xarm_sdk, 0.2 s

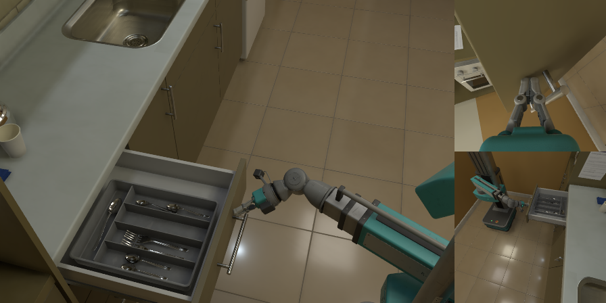R 182 654 71, -46 78 -42, 21 -37 -91, 0. Camera -565 440 1210, 63 20 -75, 27 -96 -3
arm.set_servo_cartesian([182.5, 653.7, 71.2, -115.1, 0.0, 30.2])
arm.set_gripper_position(0)

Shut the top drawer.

arm.set_servo_cartesian([182.6, 705.9, 71.0, -115.0, -0.1, 30.1])
